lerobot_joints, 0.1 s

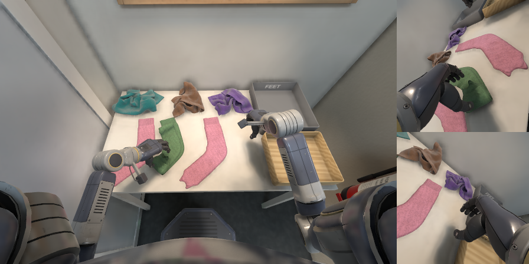R joints 69 23 -76 112 14 -80 15, 465 -218 944, 0 0 -100, 100 1 0, 50, tips 15 14 125, 21 79 126, 4 79 125, -13 80 122, -27 82 110. L joints -48 -23 48 111 45 -61 -44, 374 165 864, 9 -8 -99, -74 66 -12, 71, tips 15 -4 124, 21 -89 125, 4 -90 125, -13 -90 122, -27 -91 109. Torso joints 663. Base. Head 0 58. Camera 101 0 1509, 53 0 -85, 0 -100 0
{"right_j1.pos": 69.1, "right_j2.pos": 22.7, "right_j3.pos": -76.3, "right_j4.pos": 112.2, "right_j5.pos": 14.4, "right_j6.pos": -79.7, "right_j7.pos": 15.2, "right_grip.pos": 53, "right_thumb_x.pos": 14.6, "right_thumb_y.pos": 13.9, "right_thumb_z.pos": 124.7, "right_index_x.pos": 21.4, "right_index_y.pos": 79.3, "right_index_z.pos": 125.8, "right_middle_x.pos": 4.3, "right_middle_y.pos": 79.4, "right_middle_z.pos": 125.2, "right_ring_x.pos": -12.6, "right_ring_y.pos": 79.7, "right_ring_z.pos": 121.8, "right_little_x.pos": -27.4, "right_little_y.pos": 81.6, "right_little_z.pos": 109.7, "left_j1.pos": -48.2, "left_j2.pos": -22.7, "left_j3.pos": 47.6, "left_j4.pos": 110.8, "left_j5.pos": 45.5, "left_j6.pos": -60.7, "left_j7.pos": -43.9, "left_grip.pos": 74, "left_thumb_x.pos": 14.9, "left_thumb_y.pos": -3.9, "left_thumb_z.pos": 124.2, "left_index_x.pos": 20.9, "left_index_y.pos": -89.4, "left_index_z.pos": 125.3, "left_middle_x.pos": 3.7, "left_middle_y.pos": -89.7, "left_middle_z.pos": 125.0, "left_ring_x.pos": -12.7, "left_ring_y.pos": -89.7, "left_ring_z.pos": 121.9, "left_little_x.pos": -27.5, "left_little_y.pos": -90.8, "left_little_z.pos": 108.7, "t1.pos": 662.7, "forward.pos": 0.0, "left.pos": 0.0, "turn_left.pos": 0.0, "pan.pos": -0.1, "tilt.pos": 58.0}

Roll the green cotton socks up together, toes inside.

{"right_j1.pos": 69.1, "right_j2.pos": 22.7, "right_j3.pos": -76.3, "right_j4.pos": 112.2, "right_j5.pos": 14.4, "right_j6.pos": -79.7, "right_j7.pos": 15.2, "right_grip.pos": 52, "right_thumb_x.pos": 14.6, "right_thumb_y.pos": 14.0, "right_thumb_z.pos": 124.7, "right_index_x.pos": 21.4, "right_index_y.pos": 79.4, "right_index_z.pos": 125.8, "right_middle_x.pos": 4.4, "right_middle_y.pos": 79.5, "right_middle_z.pos": 125.1, "right_ring_x.pos": -12.6, "right_ring_y.pos": 79.7, "right_ring_z.pos": 121.7, "right_little_x.pos": -27.3, "right_little_y.pos": 81.8, "right_little_z.pos": 109.7, "left_j1.pos": -47.8, "left_j2.pos": -23.3, "left_j3.pos": 47.3, "left_j4.pos": 110.6, "left_j5.pos": 46.6, "left_j6.pos": -59.8, "left_j7.pos": -44.6, "left_grip.pos": 73, "left_thumb_x.pos": 15.0, "left_thumb_y.pos": -4.0, "left_thumb_z.pos": 124.2, "left_index_x.pos": 20.8, "left_index_y.pos": -89.5, "left_index_z.pos": 125.3, "left_middle_x.pos": 3.7, "left_middle_y.pos": -89.7, "left_middle_z.pos": 125.0, "left_ring_x.pos": -12.7, "left_ring_y.pos": -89.9, "left_ring_z.pos": 121.9, "left_little_x.pos": -27.7, "left_little_y.pos": -92.1, "left_little_z.pos": 108.6, "t1.pos": 662.7, "forward.pos": 0.0, "left.pos": 0.0, "turn_left.pos": 0.0, "pan.pos": -0.1, "tilt.pos": 58.0}
